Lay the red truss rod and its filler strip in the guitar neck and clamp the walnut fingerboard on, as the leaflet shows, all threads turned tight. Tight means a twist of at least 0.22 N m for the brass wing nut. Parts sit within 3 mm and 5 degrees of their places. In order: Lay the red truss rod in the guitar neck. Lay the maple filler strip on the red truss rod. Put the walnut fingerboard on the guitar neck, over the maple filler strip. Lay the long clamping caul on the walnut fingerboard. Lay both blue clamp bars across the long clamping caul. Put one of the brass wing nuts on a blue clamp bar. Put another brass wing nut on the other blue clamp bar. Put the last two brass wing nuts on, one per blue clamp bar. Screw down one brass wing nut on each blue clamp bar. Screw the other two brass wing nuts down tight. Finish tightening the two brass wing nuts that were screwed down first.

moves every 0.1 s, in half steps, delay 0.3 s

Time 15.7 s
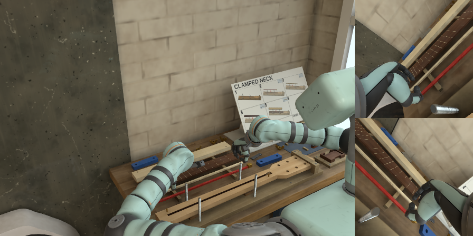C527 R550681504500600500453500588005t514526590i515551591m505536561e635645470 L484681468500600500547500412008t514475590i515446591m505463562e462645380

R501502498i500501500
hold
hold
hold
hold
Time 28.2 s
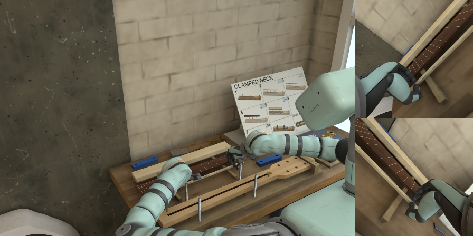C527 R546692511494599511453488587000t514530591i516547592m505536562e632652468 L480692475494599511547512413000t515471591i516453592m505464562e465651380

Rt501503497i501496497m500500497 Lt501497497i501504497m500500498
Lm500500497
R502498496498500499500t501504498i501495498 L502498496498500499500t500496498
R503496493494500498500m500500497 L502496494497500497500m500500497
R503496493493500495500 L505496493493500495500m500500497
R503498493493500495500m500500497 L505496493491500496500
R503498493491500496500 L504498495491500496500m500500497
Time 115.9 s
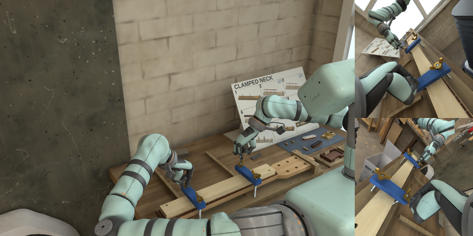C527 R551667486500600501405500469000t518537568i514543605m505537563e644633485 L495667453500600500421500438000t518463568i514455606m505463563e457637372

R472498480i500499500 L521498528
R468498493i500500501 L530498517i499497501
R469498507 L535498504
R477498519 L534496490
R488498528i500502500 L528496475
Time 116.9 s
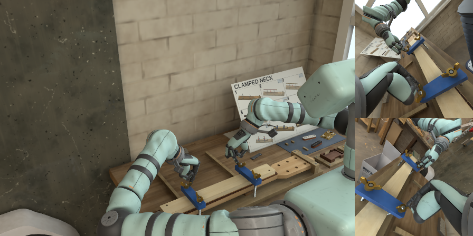C527 R542667484500600500405500468000t518537568i516535602m505537563e635633485 L502667457500600500421500438000t518463568i515460604m505463563e459638378

R533498488 L470498498i500502499
R523498475 L471498512i500502499
R512498466i501495498 L479496524i500503499
R497498466 L490496530i500504499
R486498472i500497499 L503498529i500503499
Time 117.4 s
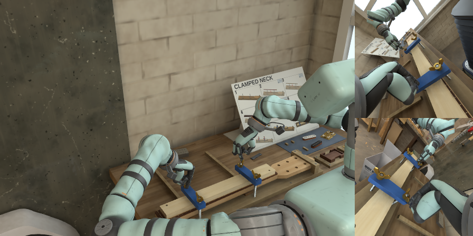C527 R550667487500600500405500469000t518537568i514541604m505537563e643633485 L496667452500600500421500438000t518463568i514455606m505463563e457637371

R482498482i500497499 L510500524i500502499
R485498489 L512498514i500501500
R492498494 L510498506i499498501
R495498496i500501500 L511498505
R497496497i500502501 L510496502i499496501
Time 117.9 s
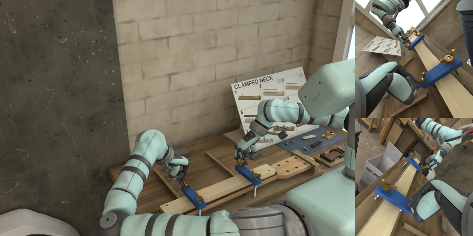C527 R548667480500600500405500469000t518537567i516532601m505537563e641633485 L495667459500600500421500438000t518463568i515465602m505463563e459638378

hold
R499498497i499504502 Li499496501
R501498498 Lt500499500i499495502
hold
Ri499504502
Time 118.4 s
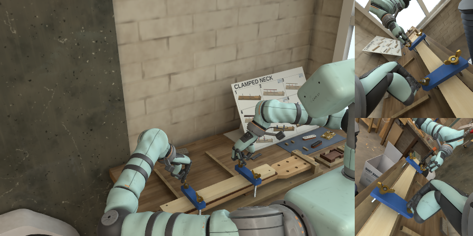C527 R547667479500600500405500469000t518537568i516530600m505537563e640633485 L496668460500600500421500438000t518464568i515464603m505463563e459638379

Ri499505502 Li499494502
Ri499505503 Li498493502
Ri498506503 Li498492502
hold
Ri498507502 Li498493502
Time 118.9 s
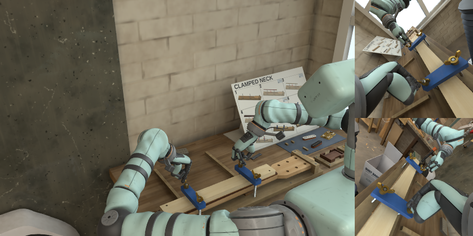C527 R547667479500600500405500469000t518537568i516531600m505537563e640633485 L496667460500600500421500438000t518463568i515463604m505463563e459638379

Ri498506501 L504498500
Ri498507502 Li498492502
Ri498507502 Li499494501
Ri498508502 Li499496501
Li499496501
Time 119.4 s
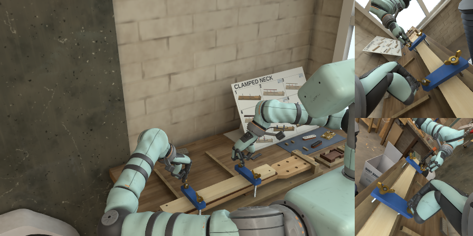C527 R547667479500600500405500469000t518536568i515536603m505537563e640633485 L496667460500600500421500438000t518463568i514459605m505463563e459638379

Ri498508502 Li499496501
Li499497501
Ri498506501
Ri498506501 Li499498501
Ri498507501
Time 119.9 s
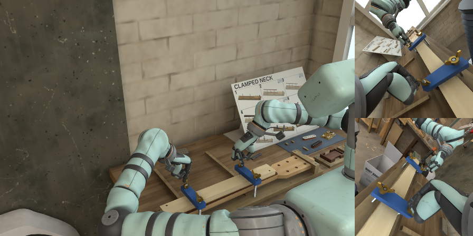C527 R547667479500600500405500469000t518536568i515538604m505537563e641633485 L496667460500600500421500438000t518463568i514458605m505463563e459638379

R503486497 L504486495i499499500
R510466496500498500500 L508466490
R521462485500490500500i498507502 L514462471500504500500i500499500
R535480467500478500500i500501500 L521478439500510500500i500501500
R544494457500472500500i500499500 L526492422500514500500i500499500
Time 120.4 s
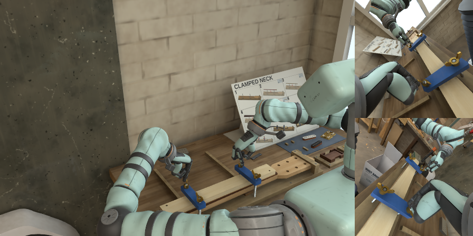C527 R548664479500600500405500468000t518537568i514541605m505537563e641631485 L497664460500600500421500438000t518463568i514459605m505463563e458636379

R544496456500472500500 L527496418500516500500i500499500
R537504463498476499500i500498500 L525506430498514499500
R526520474498482499500 L517520453498508499500i500501500
R513524484498490499500 L508522480498504499500i500502499
R507514488 L503512499i500501500
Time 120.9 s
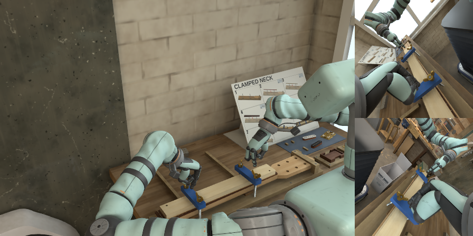C527 R557662470499600501414500449000t518537568i514541605m505537563e647630484 L502662443499600501415500447000t518463568i514459604m505463563e455634368

R503504482 L505504515
R498500469 L511500526
R488498467 L520498526
R477498477500500500500i500501501 L528498516
R471498492 L534498501i499496502
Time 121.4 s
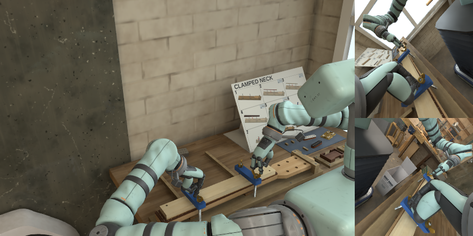C527 R560666465500600500417500444000t518537568i515539604m505537563e649633484 L504666441500600500414500449000t518463568i515463604m505463563e455636365

R470498505 L533498488i499495502
R475496518i499507502 L523498475
R485496526i499507503 L513498464i499496501
R496498531i499506502 L500498463e495504470
R508498534i498506502 L487496469i500501500
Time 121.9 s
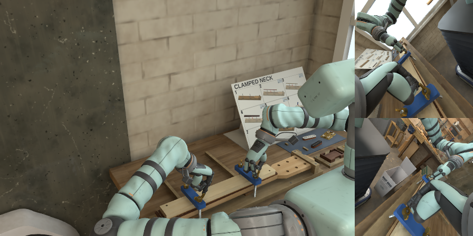C527 R553666462500600499417500444000t518537568i515536603m505537563e642634485 L512666442499600500414499449000t518463568i514459605m505463563e456637371

R521498528i499503501 L477498477i500502500
R532498516i499499500 L470498488
R537498500 L471496501
R535498484i501493498 L477496514
R531498467i502486497 L486496524
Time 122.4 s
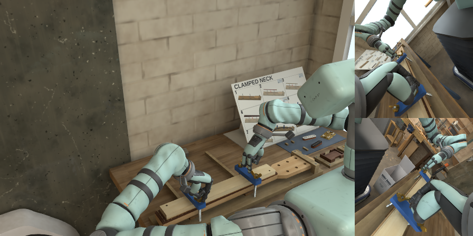C527 R555666471500600500417500444000t518537568i513548607m505537563e645633484 L507667434500600500414500449000t518463568i514459605m505463563e455636361

R527498451i503482496 L499494528502500501500
R522498448i504475495 L518492525
R506500455i503481495 L529494525
R489502463i503485495 L534496518i500498501
R479504472i502489496 L537496505
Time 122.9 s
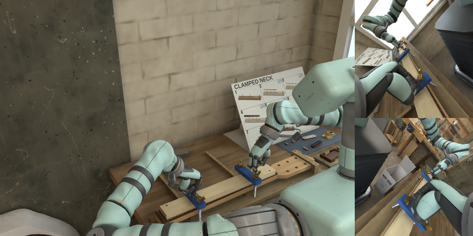C527 R558666466499600501416500445000t518537568i513549607m505537563e650633484 L503667441500600500414500449000t518463568i515462604m505463563e455636366

R477502482i501493497 L536496487
R478498495i500499499 L529494471i499497501
R483498515i500499500 L517496464i499497501
R491500533i499504502 L503500467
R504500536i499505502 L488500471
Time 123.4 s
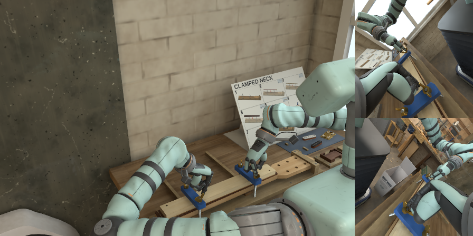C527 R553666462500600500417500444000t518536568i516534602m505537563e643633485 L511667443500600500414500449000t518463568i515461604m505463563e456637370

R517498531i499505502 L478498476i500501500
R527498518i500501501 L474498485i500502500
R535498504i500499500 L471498497
R534498490i500498499 L474498511
R528498479 L482496523
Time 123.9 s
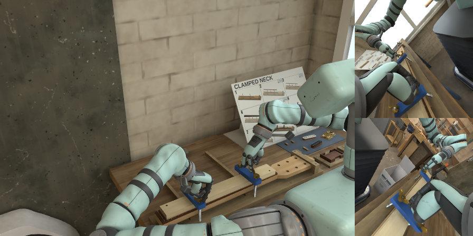C527 R554667470500600500417500444000t518537568i514542605m505537563e644634484 L508667435500600500414500449000t518463568i514459605m505463563e455636361

R519498471 L492496529
R506498464e498508499 L503498534
R493498465 L516498530
R480498470i499504501 L528498522i500498501
R473498482 L533496509
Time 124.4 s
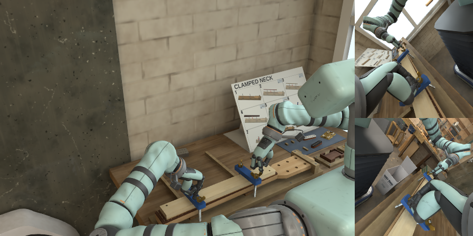C527 R560667465500600500417500444000t518537568i515537604m505537563e650634483 L504667441500600500414500449000t518463568i515463604m505463563e455636365

R469496496i499506502 L535498495
R470496509 L531498483i499496501
R478498521 L523498471i499496501
R490498528i499504501 L508498464i499496501
R501498533i499504501 L494498463
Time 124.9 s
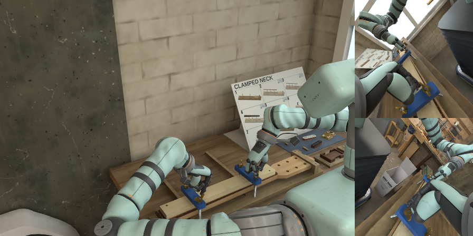C527 R553667462500600499417500444000t518537568i515538604m505537563e642635485 L511667443500600500414500449000t518463568i515461604m505463563e456637370

R513498531 L483498469
R525498523 L474498480
R533498509 L470498494
R535498495 L469498507
R531498483 L475498518
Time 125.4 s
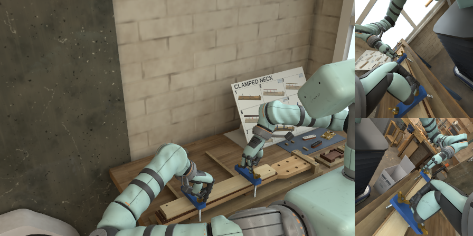C527 R554667470500600499417500444000t518537568i514542605m505537563e644634484 L509667435500600500414500449000t518463568i514458605m505463563e455635361

R522498472 L486498529i499500500
R508498466i500501500 L499496534i500499500
R496498464 L512496533
R485498468i500502501 L524498525e511516537
R475498477i500503501 L533498514i499496501
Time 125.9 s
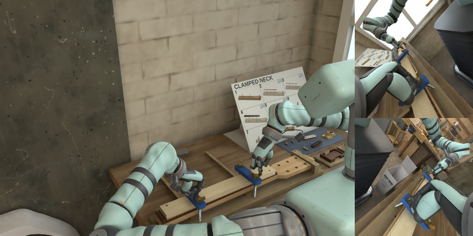C527 R560667466500600500417500444000t518537568i515540604m505537563e650634483 L504667440500600500414500449000t518463568i515461604m505463563e455636365

R470496490i500503501 L535498499
R468498504i499505501 L534498486
R475498518i499504501 L526496474i499495501
R486496529i499503501 L514498467i499495501
R498496532i499504501 L499498465i499495501
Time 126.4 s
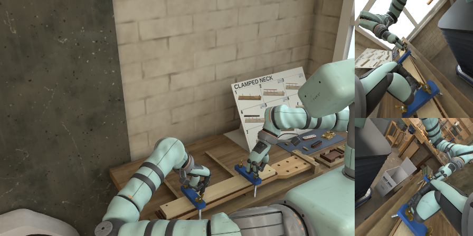C527 R553667462500600499417500444000t518537568i515538604m505537563e642635485 L511667443500600500414500449000t518463568i515462604m505463563e457638370

R511498531i499502501 L486498466i499495501
R522498524 L478498476
R528498512i500499500 L473498491
R528498501i500498499 L475498503
R522500494i500497499 L482498508i500499500
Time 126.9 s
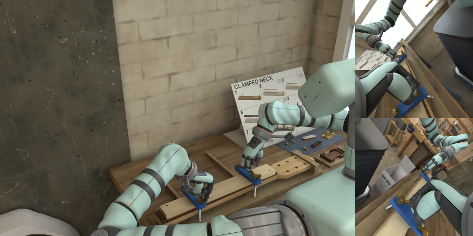C527 R554667470500600499417500444000t518537568i513546606m505537563e643634484 L510667435500600500414500449000t518463568i514457605m505463563e455636362

R513498490i500496499 L491496507i500499500
R507498494i500496499
Ri500496499
Ri501496499 Li499498500
hold
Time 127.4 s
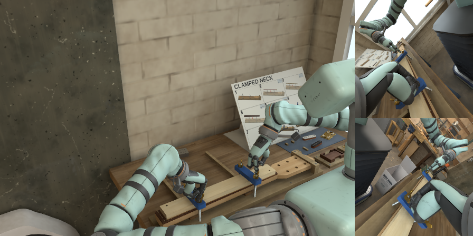C527 R558667469500600500417500444000t518537568i514542605m505537563e647634484 L505667436500600500414500449000t518463568i514459605m505463563e455636361

Ri501496499 L502498501
hold
hold
Ri500497499
Li499497500
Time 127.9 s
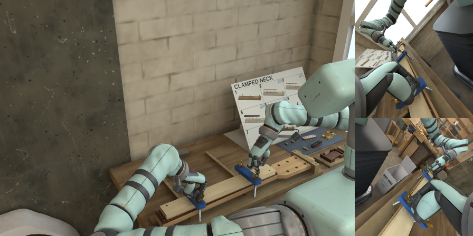C527 R558667469500600500417500444000t518537568i515540605m505537563e648634484 L505668436500600500414500449000t518463568i514459605m505463563e455636361

hold
Li499496500
hold
Li499495501
Ri499500500 Li499495501
hold
R502492496 Li499495501
R502472486i500501500
R501462472 Li499494501
R500490463 Li499494501
R497518466 Li499494501
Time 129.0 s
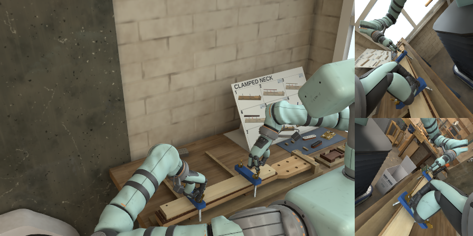C527 R558666469500600500417500444000t518537568i515539604m505537563e647633484 L505668436500600500414500449000t518463568i514459605m505463563e455636361

R494518478
R489508491i499504501
R478502500
R471500507i500501501 Li499494501
R479498519i500501501 Li499494501
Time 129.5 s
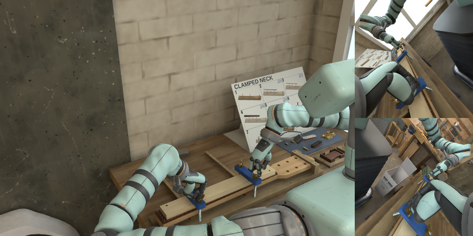C527 R557666461500600500417500444000t518537568i515538604m505537563e646633484 L505668436500600500414500449000t518463568i514458605m505463563e455636361

R490496530 Li499494501
R503498534i499503501 Li499494501
R517498533 Li499494501
R527498524 Li499494501
R534498512 Li499494501
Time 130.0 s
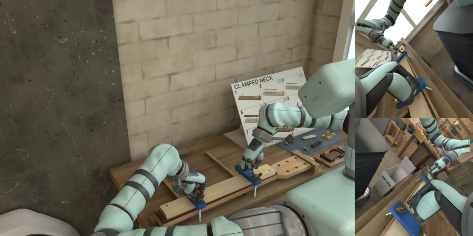C527 R551667466500600500417500444000t518537568i515539604m505537563e641634485 L505668436500600500414500449000t518463568i514458605m505463563e455636361

R535498495 Li499494501
R531498483i500497499 Li499494501
R522498472i501496499 Li499494501
R510498465i501496499 Li499494501
R496500464i500497499 Li499494501
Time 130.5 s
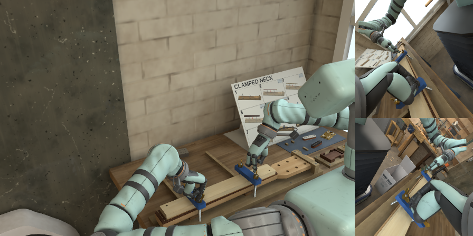C527 R558667469500600500417500444000t518537568i514543606m505537563e649633484 L505668436500600500414500449000t518463568i514458605m505463563e455636361

R483498467
R474498478
R468498489
R470498505
R474498520 Li498493501
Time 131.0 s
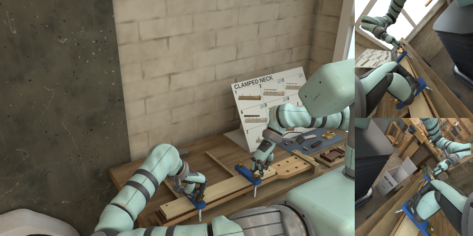C527 R559667462500600500417500444000t518537567i515537603m505537563e648633484 L505668436500600500414500449000t518463568i514458605m505463563e455636361

R485498531i499504501
R498498536
R512498533i499503501
R523498527i499503501
R531498513i499503501
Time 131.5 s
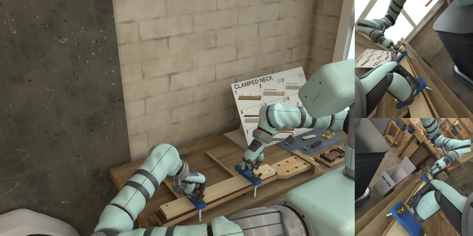C527 R551667466500600499417500444000t518537568i515539604m505537563e641634485 L505668436500600500414500449000t518463568i514458605m505463563e455636361

R532498500
R528498490i500498499e521506496
R520498484
R512498486
R507498488i500498500
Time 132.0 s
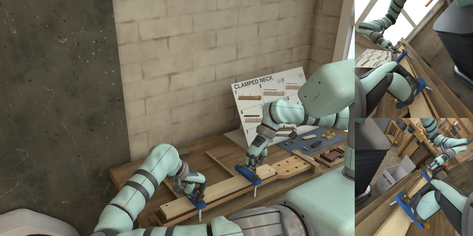C527 R557667470500600500417500444000t518537568i514544606m505537563e648634484 L505668436500600500414500449000t518463568i514458605m505463563e455636361

R505498489
Ri500497499
R504498495
Ri500498500
Ri501496499
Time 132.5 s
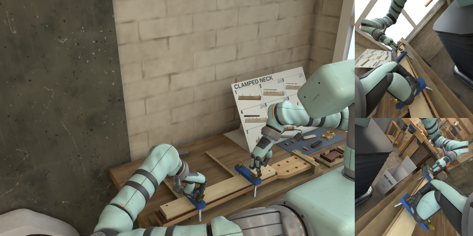C527 R559667467500600500417500444000t518537568i514543605m505537563e649634483 L505668436500600500414500449000t518463568i514458605m505463563e455636361

hold
hold
hold
hold
hold
